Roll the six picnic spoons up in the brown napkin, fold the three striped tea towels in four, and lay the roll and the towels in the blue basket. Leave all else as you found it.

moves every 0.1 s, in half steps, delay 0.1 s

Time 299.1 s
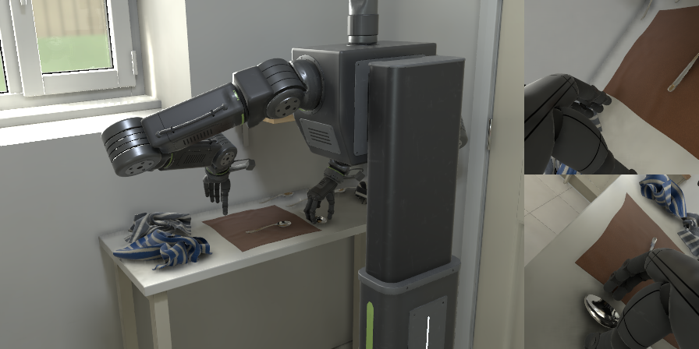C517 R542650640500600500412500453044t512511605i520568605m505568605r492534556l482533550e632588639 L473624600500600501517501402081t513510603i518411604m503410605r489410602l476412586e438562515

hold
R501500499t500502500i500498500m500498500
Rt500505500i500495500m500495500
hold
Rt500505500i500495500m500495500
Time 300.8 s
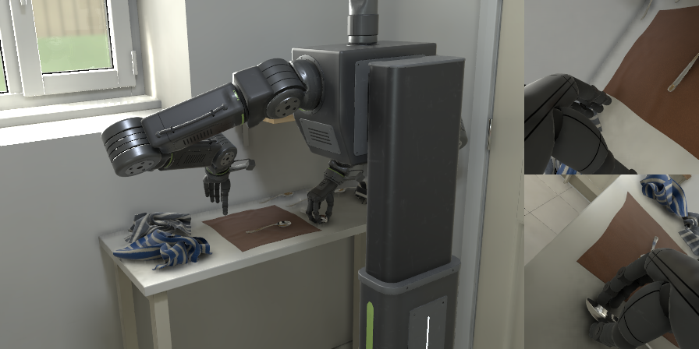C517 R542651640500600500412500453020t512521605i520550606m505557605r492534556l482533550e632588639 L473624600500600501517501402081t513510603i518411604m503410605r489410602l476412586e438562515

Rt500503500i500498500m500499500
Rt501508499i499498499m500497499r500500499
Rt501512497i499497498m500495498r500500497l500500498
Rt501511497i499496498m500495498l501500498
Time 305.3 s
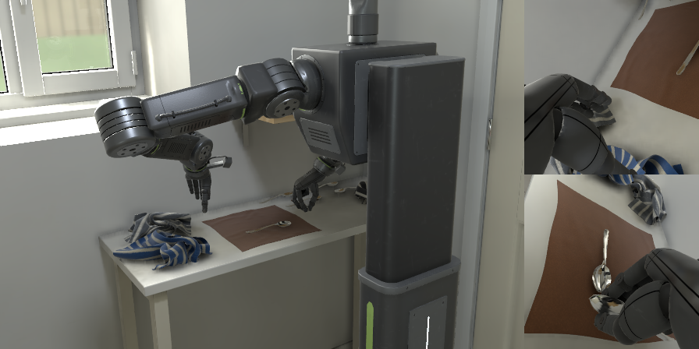C517 R530640636501600499400501500002t513531603i519542605m505548604r491535547l482535543e623576653 L462619595500600500504500400081t513510603i518411604m503410605r489410602l476412586e439550505

R465494486501542501500t503509497i499494498m500499500r500501500 L468486484500510500500
R465494486501544501500 L472488485500510500500
R462494486501544501500 L473488487500510500500
R461496485501544501500e447540484 L482492490
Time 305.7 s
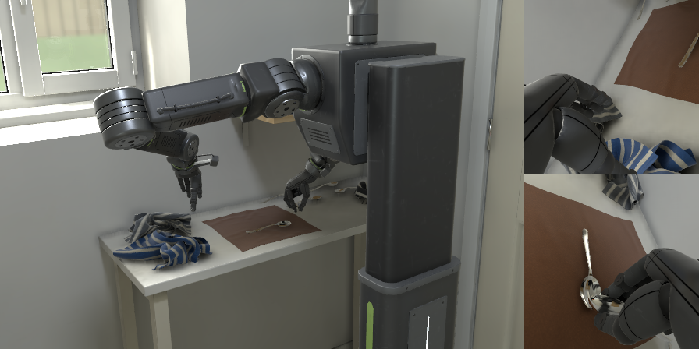C517 R524639634500600500403500525002t513531604i520542605m505549604r491536547l482535543e618584649 L456617592500600500498500400081t513510603i518411604m503410605r489410602l476412586e440545501

R458498485500542500500e438536484 L487494493500504500500
R457500483500542500500e434536480
R455502485500542500500e433540473
R458502485501540501500
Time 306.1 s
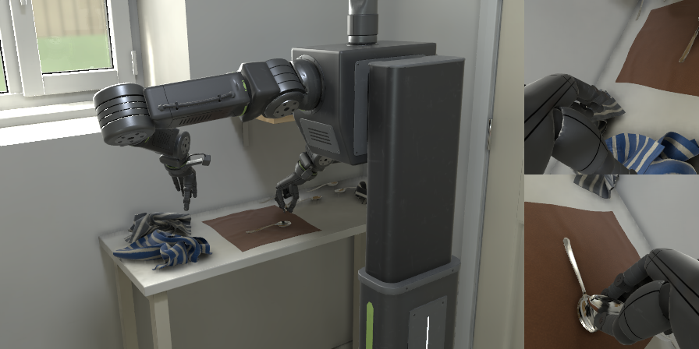C517 R516639632500600500413500550002t513531604i520542605m505549604r491536547l482535543e608591645 L453616591500600500495500400081t513510603i518411604m503410605r489410602l476412586e440543500

R455500476499534501500e421504501
R457500475499532501500e384422563
R460502480500534500500e333340600
R465504495501540499500e312314581
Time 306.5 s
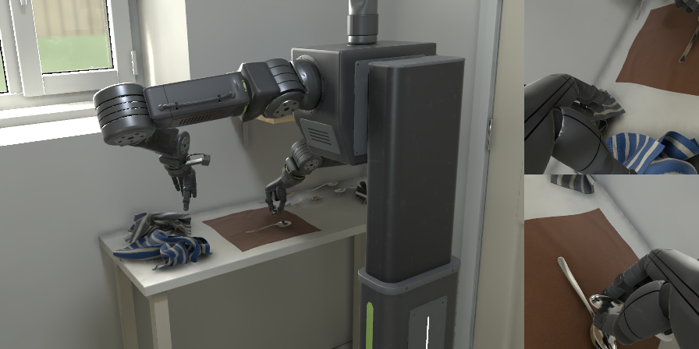C517 R508640627499600499426500567002t513531604i520542605m505549604r491536547l482535543e594592645 L453616591500600500495500400081t513510603i518411604m503410605r489410602l476412586e440543500

R466506502503544497500e321336532
R499500501500500500500t500508497i499495498m500498499 L497500500 B500500501
hold
hold
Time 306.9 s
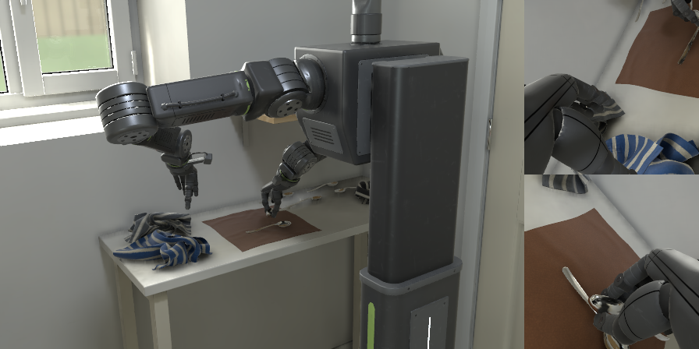C517 R505640625499600499433500574002t513530604i520542605m505548604r491536547l482535543e580578653 L454616591500600500495500400081t513510603i518411604m503410605r489410602l476412586e440543500

R507508499499500499500 B500500500
R506508500
hold
R501502501
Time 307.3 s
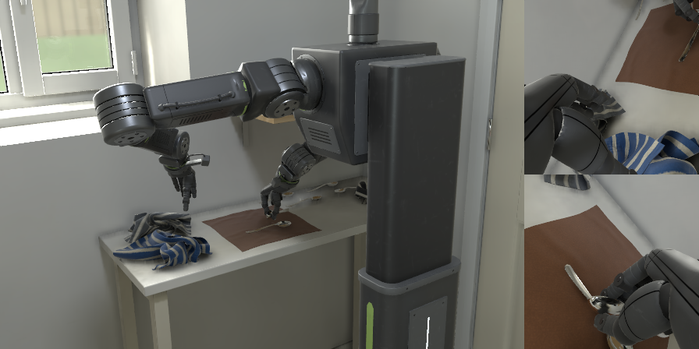C517 R506642625500600498433501574002t513530604i520541605m506548604r491536547l482535543e581579653 L453616591500600500495500400081t513510603i518411604m503410605r489410602l476412586e440543500

R500502500t502509497 L504498502
R497502500
R496502498
R494502497
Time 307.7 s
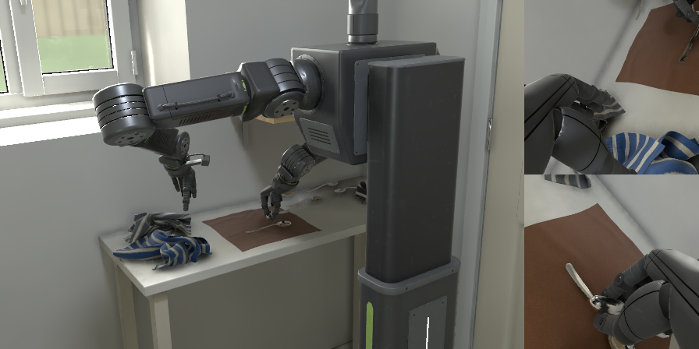C517 R505642625500600498433502574002t513530604i520541605m506548604r491536547l482535543e581579653 L453616591500600500495500400081t513510603i518411604m503410605r489410602l476412586e440544500

R494504497
R494502497
R496502498
R496502498
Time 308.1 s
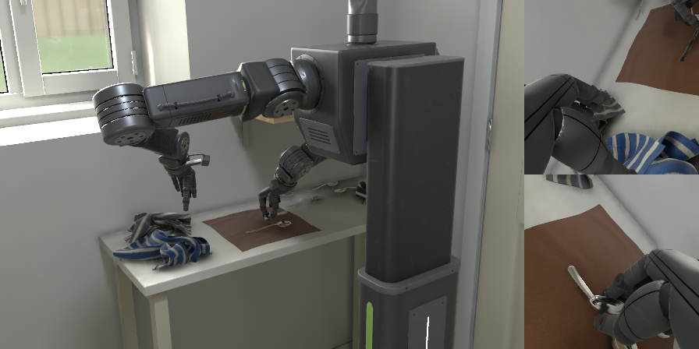C517 R504643625500600498433502574002t513530604i520541605m506548604r491536547l482535543e580580652 L453617591500600500495500400081t513510603i518411604m503410605r489410602l476412586e440543500

R494504500
R494504500
R494504500
R496504498
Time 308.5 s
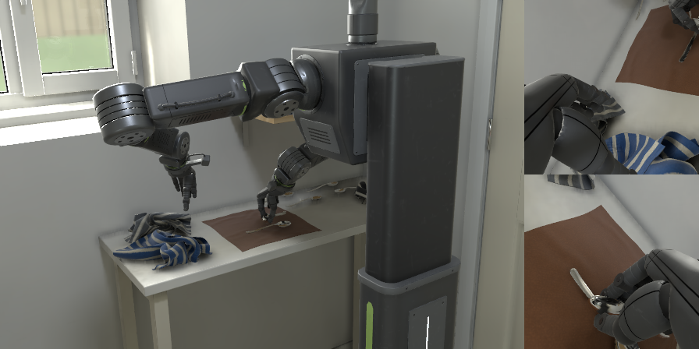C517 R503644625500600498433502574002t513530604i520541605m506548604r491536547l482535543e578580652 L453616591500600500495500400081t513510603i518411604m503410605r489410602l476412586e440543500

R496502498
R496502498
R496502498
R496504498t503509497
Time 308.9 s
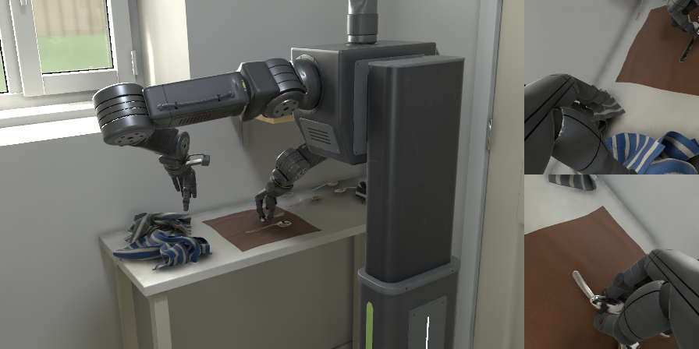C517 R501644625500600498433502574002t513530604i520541605m506548604r491536547l482535543e578580651 L453616591500600500495500400081t513510603i518411604m503410605r489410602l476412586e440543500

R496504498
R496504498
R496504498
R496502498e490498498
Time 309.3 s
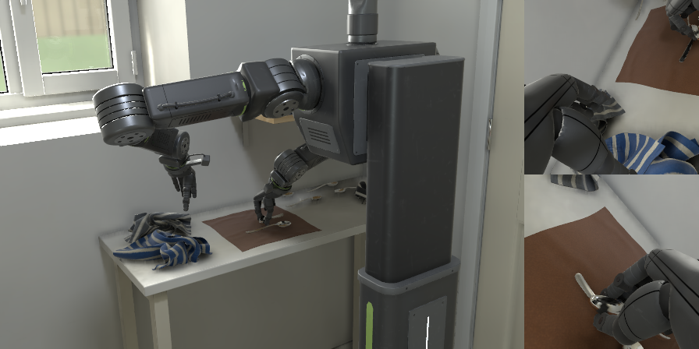C517 R500645625500600498433502574002t514530604i520542605m506548604r491536547l482535543e577581650 L453617591500600500495500400081t513510603i518411604m503410605r489410602l476412586e440543500

R496502498e489496500
R494502500
R494504500
R494504500
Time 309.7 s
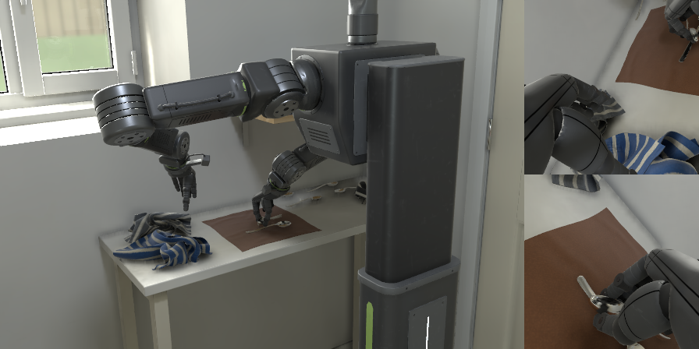C517 R499646624500600498433502574002t514530604i520542605m506548604r491536547l482535543e575581650 L453617591500600500495500400081t513510603i518411604m503410605r489410602l476412586e440544500

R496504498
R494502497
R496502498
R496502498
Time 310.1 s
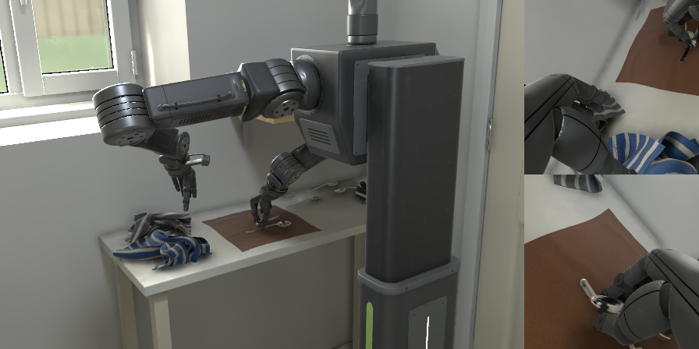C517 R498647624500600498433502574002t514530604i520542605m506548604r491536547l482535543e574581649 L453616591500600500495500400081t513510603i518411604m503410605r489410602l476412586e440544500

R496504498
R496504498
R496504498
R496502498
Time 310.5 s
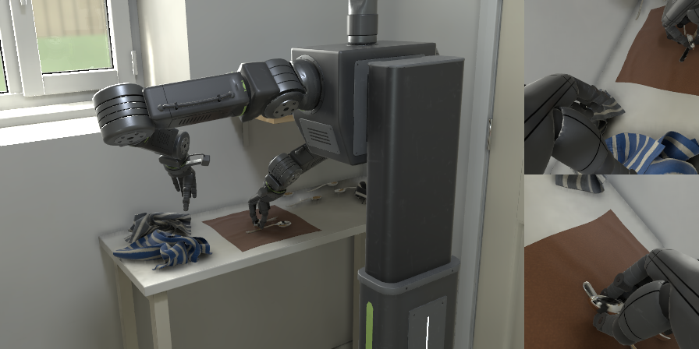C517 R497648624500600498433502574002t514530604i520542605m506548604r491536547l482535543e573582649 L453616591500600500495500400081t513510603i518411604m503410605r489410602l476412586e440544500

R494502500
R494502500
R496504498
R496504498
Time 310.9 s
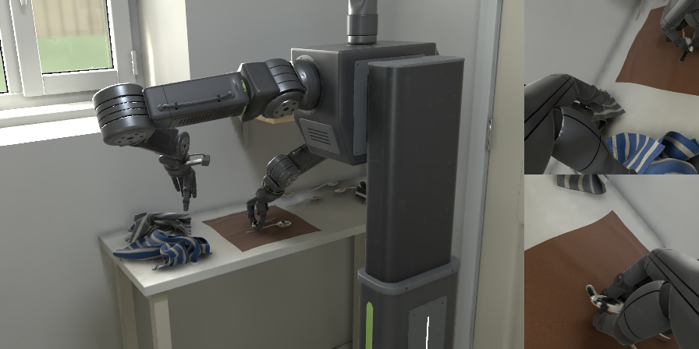C517 R495648624500600498433502574002t514530604i520542605m506548604r491536547l482535543e572582648 L453616591500600500495500400081t513510603i518411604m503410605r489410602l476412586e440544500

R496504498
R494502500
R494502497
R496502498
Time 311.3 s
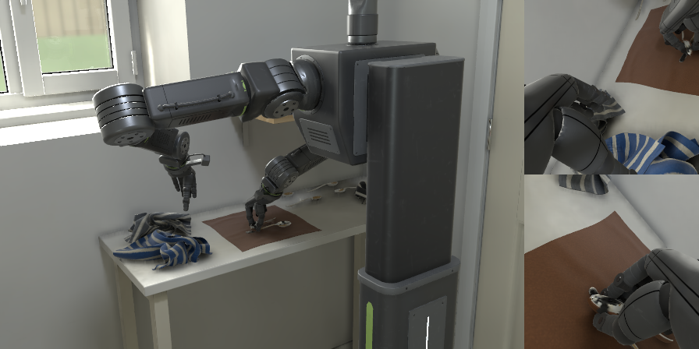C517 R494649624500600498433502574002t514530604i520542605m505548603r491536547l482535543e571582647 L453616591500600500495500400081t513510603i518411604m503410605r489410602l476412586e440544500

hold
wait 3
Rt502510497i498495498m500500501
R503498500
R504498502
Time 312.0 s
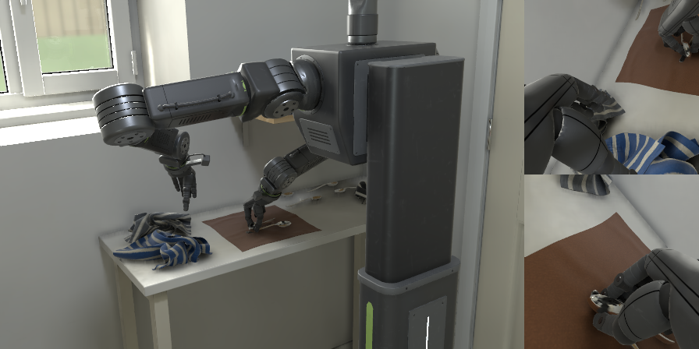C517 R493650624500600498433502574002t514530604i520542605m506548604r491536547l482535543e571583647 L453616591500600500495500400081t513510603i518411604m503410605r489410602l476412586e440544500

hold
Rm499498499
hold
R501498499
